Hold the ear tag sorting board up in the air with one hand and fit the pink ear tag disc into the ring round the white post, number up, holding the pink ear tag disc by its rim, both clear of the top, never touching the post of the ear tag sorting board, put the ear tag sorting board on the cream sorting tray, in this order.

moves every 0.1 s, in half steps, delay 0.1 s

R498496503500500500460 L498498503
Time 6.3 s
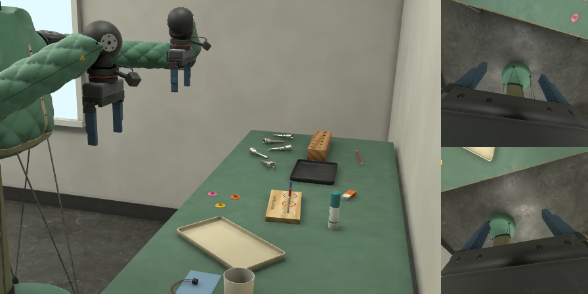C516 R436581538500600500473500404110e335577482 L468576678500600500473500404110e458561797

R502498508500500500460e514498504 L505500496498504499500e506496494
R510502518500500500460e520488502 L515504486497508498500e506480494
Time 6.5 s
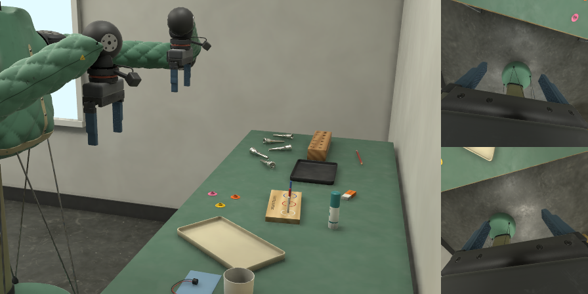C516 R436581538500600500473500404098e335577482 L468576678500600500473500404110e458561797

R523510532500498500461e533480504 L533510469493516496500e507460488
R535518547e547476507 L551516454491526495500e516466477
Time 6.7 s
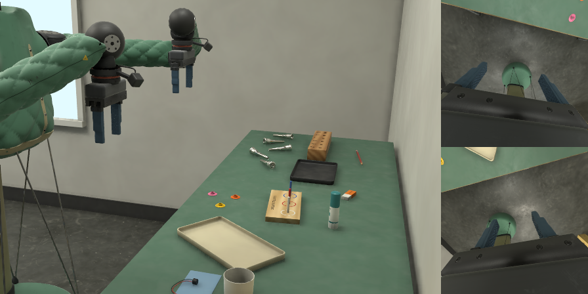C516 R437581540500600500473500404065e336576482 L470577676501600499470499405110e458559797

R549524562e564470510 L569522436488536493500e520494459
R561530577500498500500e577464516 L583526424485540491500
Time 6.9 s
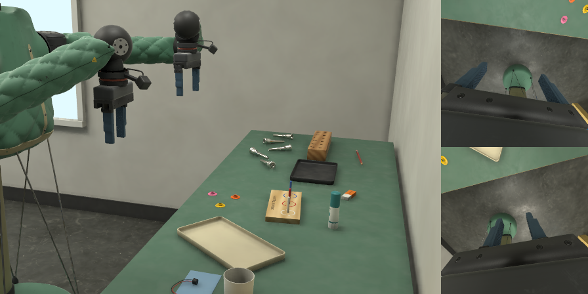C516 R443585547499600500474500403048e343571483 L478580668503600494457496410110e460555793

R565532581500496500500e585462521 L587528417483544490500
R564532583499496497500e590482529 L587526417484544488500
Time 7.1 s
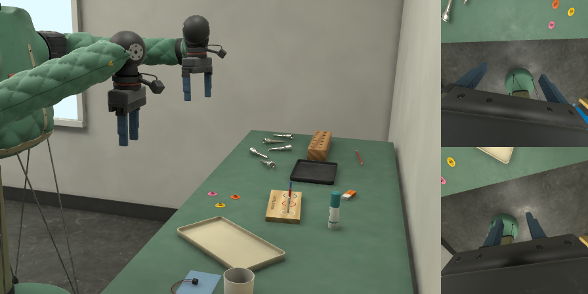C516 R448588553499600500475500403048e347569484 L485582662504599490447493416110e462556790

R563532585 L585528418484544488500
R565532586501498498500 L586526416484544488500
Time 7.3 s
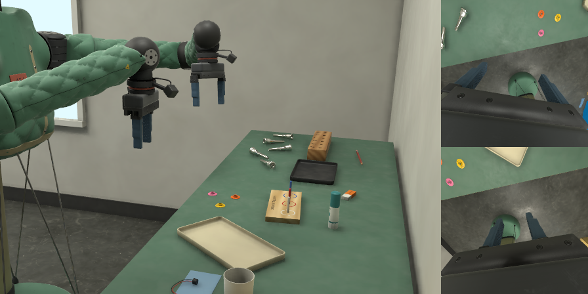C516 R455591561500600499476499403048e355566486 L494585653505599484434491426110e465559784

R565534586501496498500 L586526416483544490500e523548423
R565536586 L587528414483546490500
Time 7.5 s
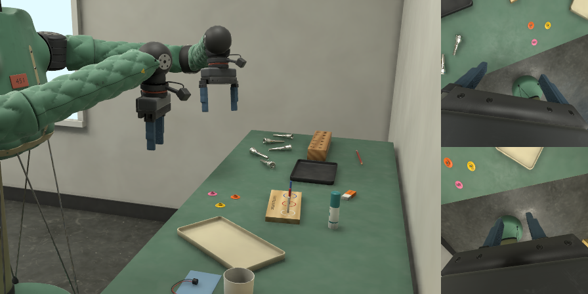C516 R464596572500600500478500403048e370569493 L505589642505597476420490441110e468564773

R565534586500496500500 L586530416484544488500
R567534587 L587528414482544487500
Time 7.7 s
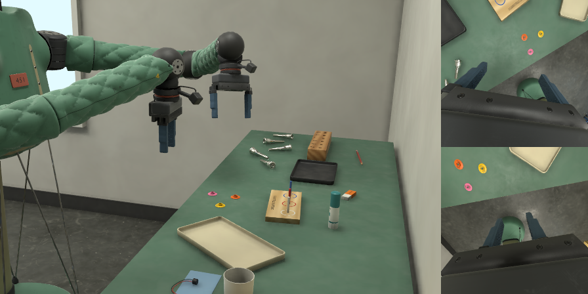C516 R470600580500600500479500402048e378572499 L514592633504595470411490455110e470568766

R567534587500496500500 L586528416484544488500
R564532583 L584528415483544490500
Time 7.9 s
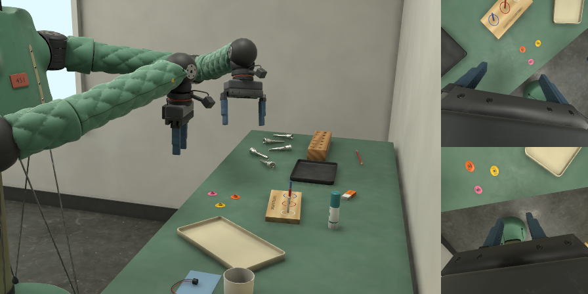C516 R476603587499600500479500402048e383573502 L521595627503594466407490466110e471569762

R563536582499496497500 L582528414483544490500e513524393
R562542579e573522569 L582528419484544488500e510520387
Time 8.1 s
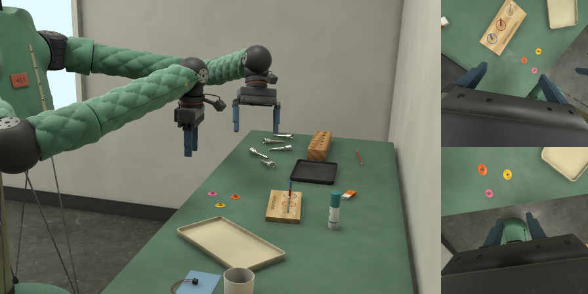C516 R483606595499600500481500402048e392575509 L530598618499592460402491482110e472572752

R557554576501498498500e564526569 L578538421484542488500e506522382
R550566565501498498500 L571556429486538489500
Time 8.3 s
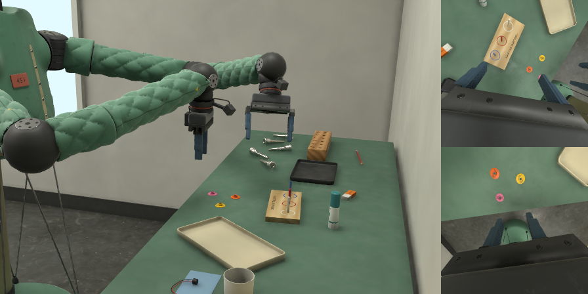C516 R489612603499600500482500402048e399577515 L539601610496590456400495498110e474573742

R535576547 L554572446488528493500
R520574529 L533582464491518495500
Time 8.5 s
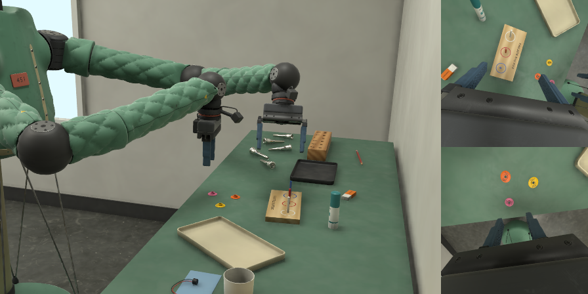C516 R494619610499600500482500402048e404580521 L546608602493588453401498511110e474575732

R507560511 L515570483496510495500
R501542505 L504552493498504496500
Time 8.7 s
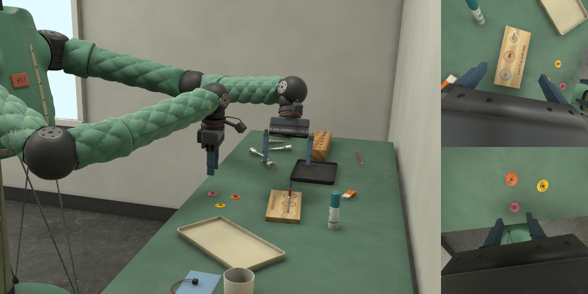C516 R496627612499600500482500402048e406584524 L549616599491587451401499516110e473579725

R498522503 L498526499
hold
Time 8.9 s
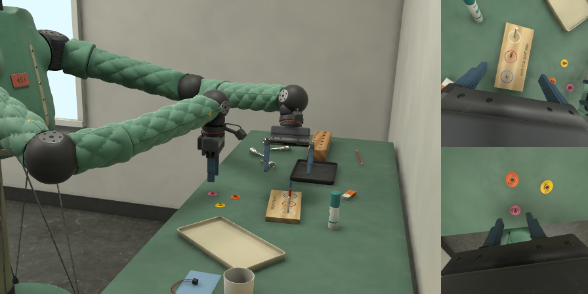C516 R496631612500600500482500402048e405586525 L549621599491587451402500518110e472583724

L499498502
L499498502
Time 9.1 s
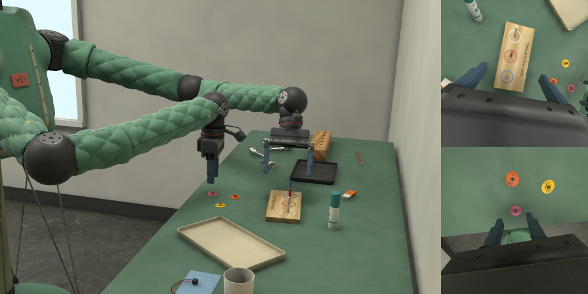C516 R496632612500600500482500402048e405587525 L549622599491587451402500517110e472583724

hold
hold
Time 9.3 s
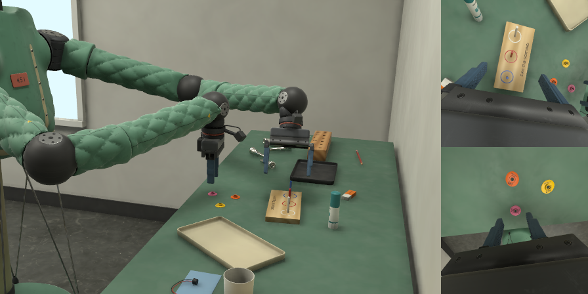C516 R496632612500600500482500402048e405587525 L549622599491587451402500517110e472584723

hold
R498494503 L495494504
L495492504
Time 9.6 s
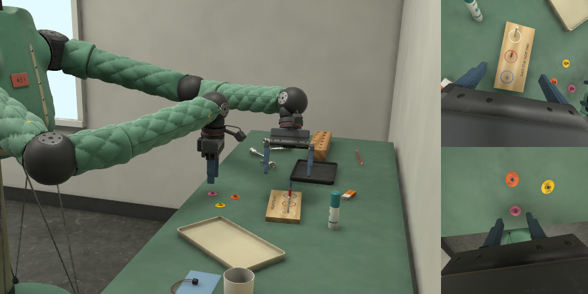C516 R496631612500600500482500402048e405587525 L549622599491587451402500517110e472584724

hold
hold
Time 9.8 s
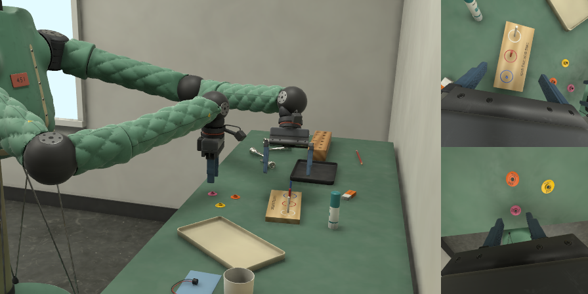C516 R496631612500600500482500402048e405587525 L549622599492587451401500517110e472583724

hold
R499508497 L498506499
R499520495 L499516497
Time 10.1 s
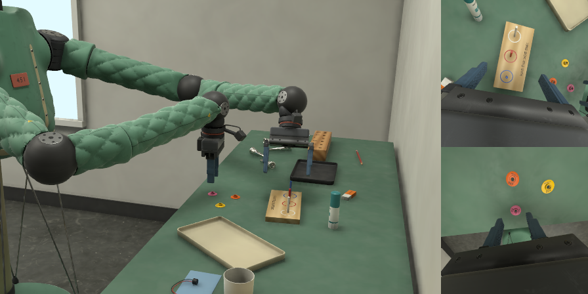C516 R496631612500600500482500402048e405587525 L549622599492587451402500517110e472584724

R499536495 L499532497e495512469
R498542499 L499542497e495514469
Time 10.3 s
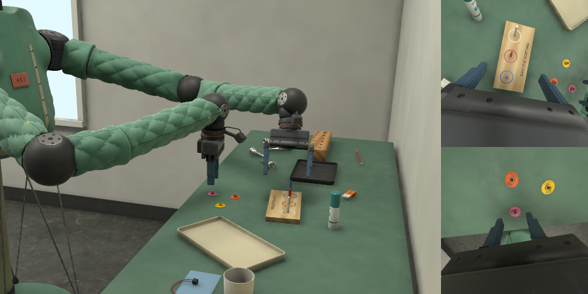C516 R496633612500600500482500402048e405588525 L549623599491587451402500517110e472584723

R499538502 L500546500
R499528502e505512510 L499546502
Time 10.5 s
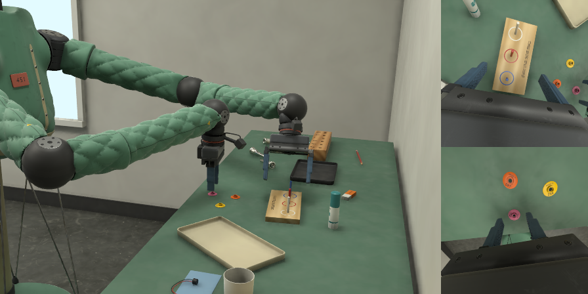C516 R496638611500600500482500402048e404590525 L549628598491587451402500517110e471585723

R499516502 L498534503
R499508502 L498522503
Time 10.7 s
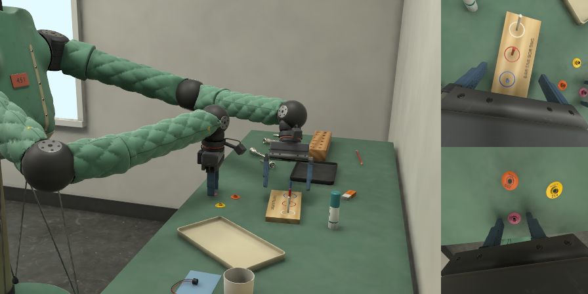C516 R496642611500600500482500402048e404591525 L549633598491586451402500517110e471588722

L498508503
hold
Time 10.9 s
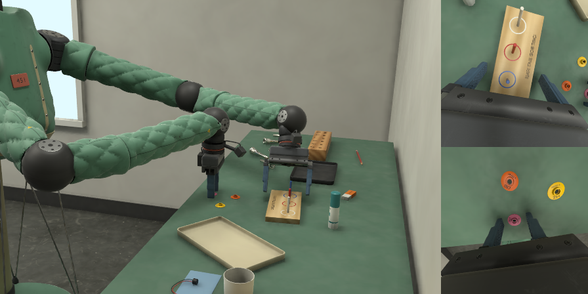C516 R497643611500600500482500402048e404591525 L549636598491587451402500517110e470589722

hold
hold
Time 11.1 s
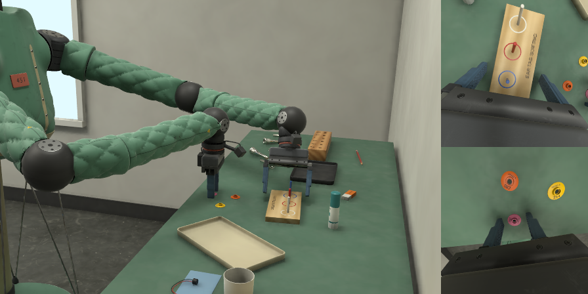C516 R497643611500600500482500402048e404591525 L549637598491587451402500517110e470590722

L497506501
R497500501 L497518501
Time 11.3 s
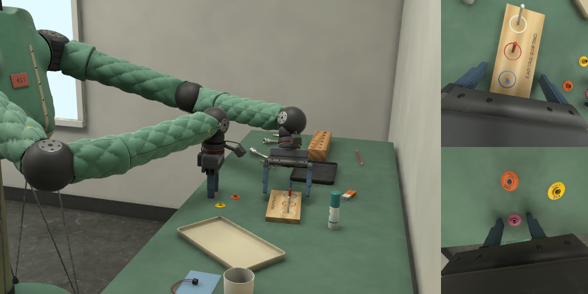C516 R497643611500600500482500402048e404591525 L549637598492587451402500517110e470590722

L497520501
L499512502
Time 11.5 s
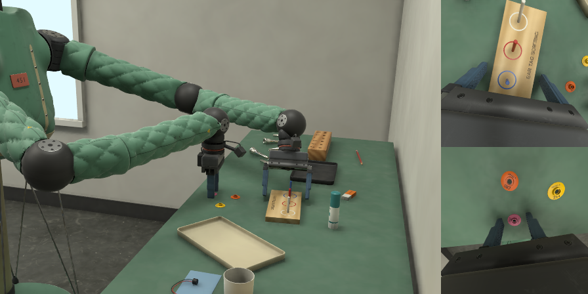C516 R496643611500600500482500402048e404591525 L549640598491587451402500517110e470591722

L499504502
L497500501
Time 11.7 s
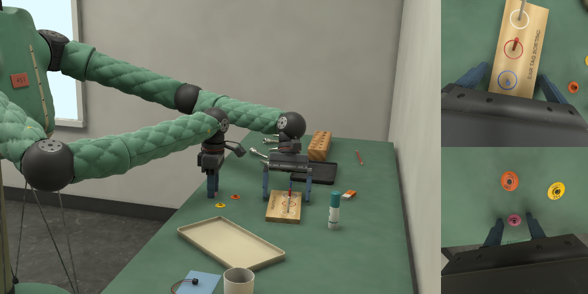C516 R496643611500600500482500402048e404591525 L549641598492587451401500517110e470591721

hold
R499500502500500500465 L497496501500500500460
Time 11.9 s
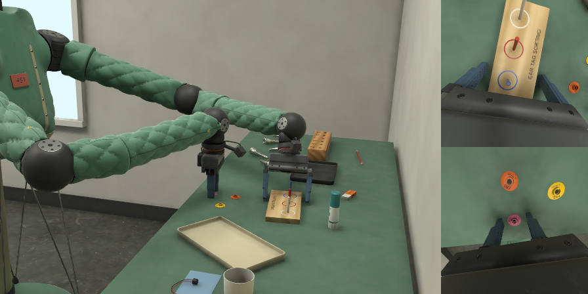C516 R496643611500600500482500402048e404591525 L549641598492586451402500517110e470592721

L499496502500500500460
L499496502500500500460
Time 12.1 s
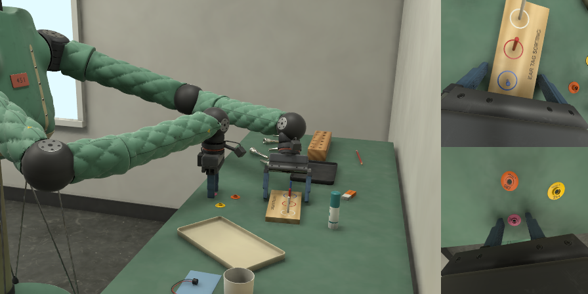C516 R497643611500600500482500402027e404591525 L549641598491587451402500517090e470592721

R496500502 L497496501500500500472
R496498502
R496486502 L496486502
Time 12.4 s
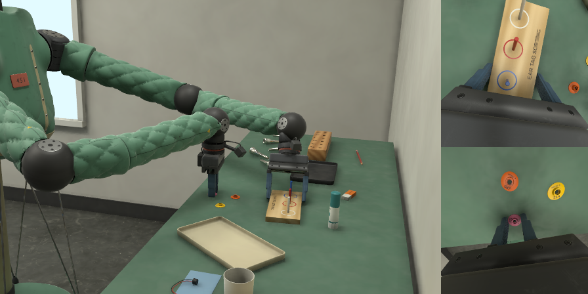C516 R497643611500600500482500402027e404591525 L549641598491587451402500517090e470592721

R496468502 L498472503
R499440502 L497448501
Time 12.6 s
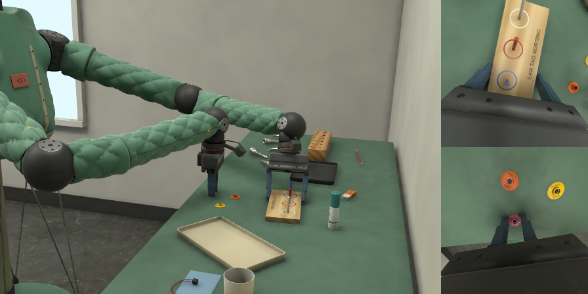C516 R496642611500600500482500402027e404591525 L549640598491587451402500517090e470592721

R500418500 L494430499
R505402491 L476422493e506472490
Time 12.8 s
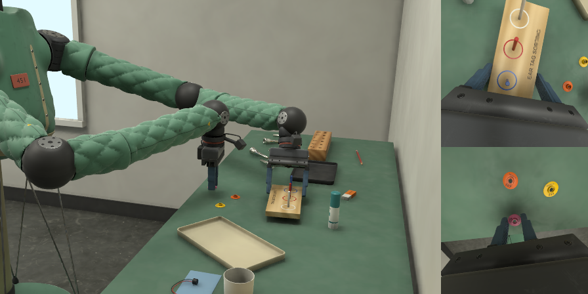C516 R497633611500600500482500402027e405588525 L549633598491587451401500517090e471588722

R514398480 L458428484e506474494
R531410460 L444450476
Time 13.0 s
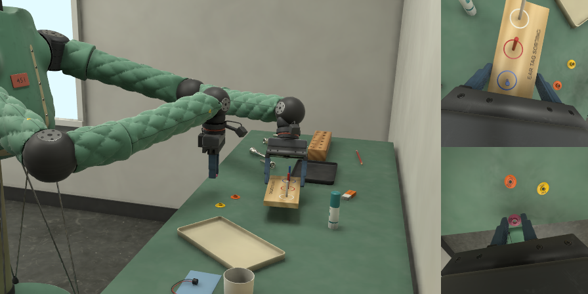C516 R497625610500600500482500402028e405585524 L546628597492587451401500517090e471587723

R547428442 L441472474
R558450427e512464503 L452492478
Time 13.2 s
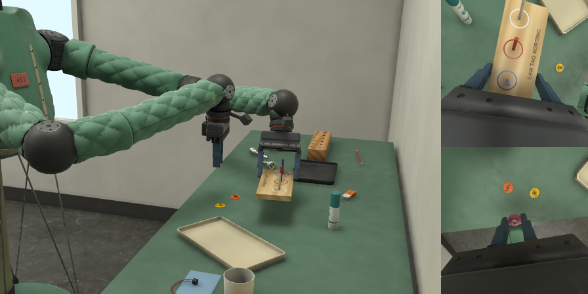C516 R501617605500600500482500402027e406580523 L541623594492587451401500517090e472584724

R564460422 L467496485
R562466421 L484496495
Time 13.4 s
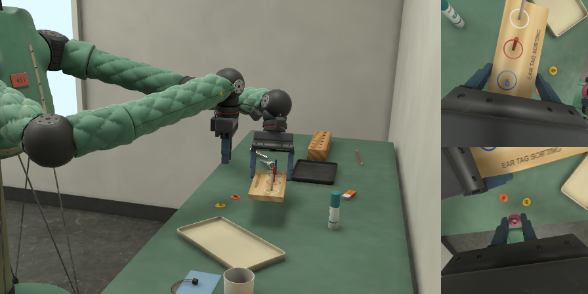C516 R507612597499600500482500402027e407576523 L536623592492587451401500517090e472585725

R564466422
R562466421
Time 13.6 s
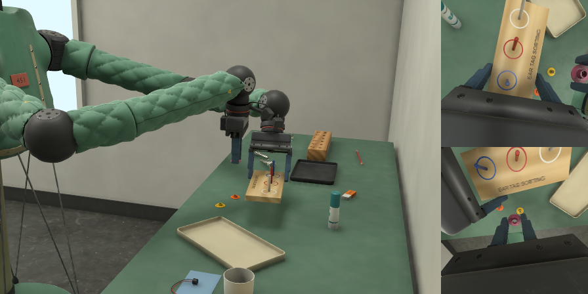C516 R516608587499600501482500402027e408572523 L535623591491587451401500517090e472586725

R562466421
R563466419
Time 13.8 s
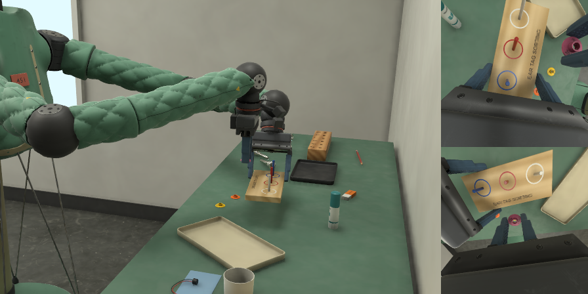C516 R521606580499600501482500402027e408571523 L535623591491587451402500517090e472586725

R560472424e530474532
R548490440e530480532
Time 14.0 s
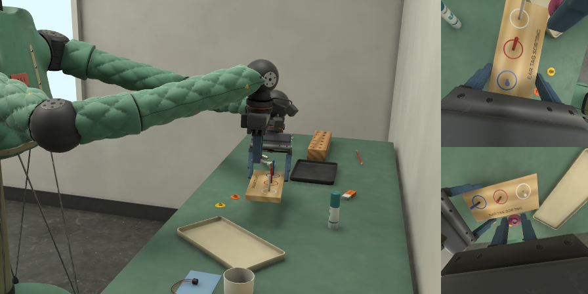C516 R527603572499600501482501402027e410568525 L535623591491587451402500517090e472586725

R533512461e524500531
R516526482e519512526
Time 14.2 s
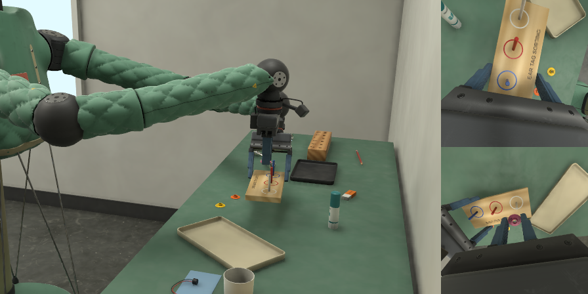C516 R532603566499600501482500402027e412565526 L535623591491587451402500517090e471586725

R506526494e514520523
R499514502e514516520
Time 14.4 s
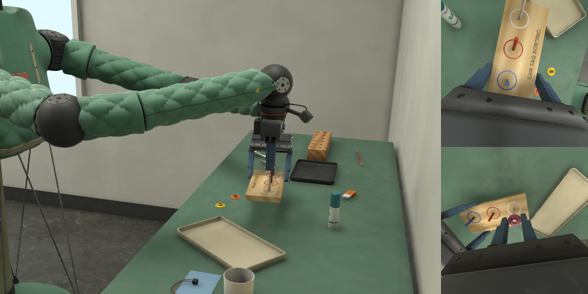C516 R534606564500600500482500402027e412566527 L535623591491587451402500517090e471586725

Re512510519
L496494502
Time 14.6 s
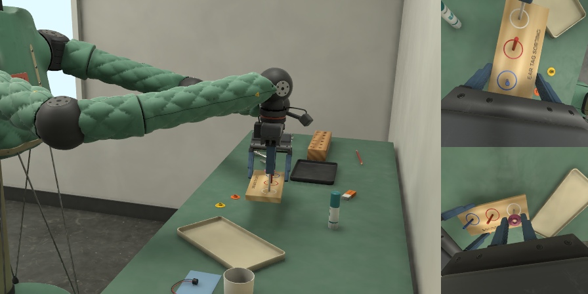C516 R534608564500600500482500402027e412567527 L535623591491587451402500517090e471586725

hold
hold
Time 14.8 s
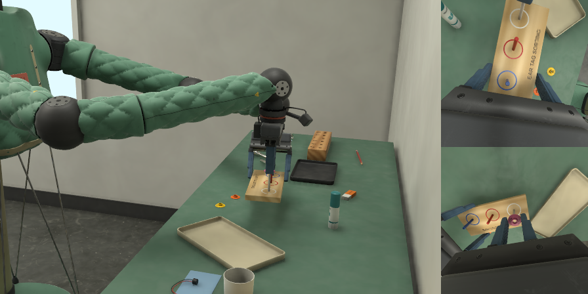C516 R534608564500600500482500402027e412567527 L535623591491587451402500517090e472586725

L499496502
R498498503
R498502503
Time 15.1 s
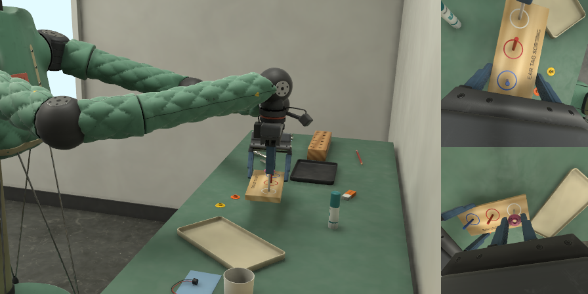C516 R534608564500600500482500402027e412567527 L535623591491587451402500517090e472586725

R497504505
R497506505
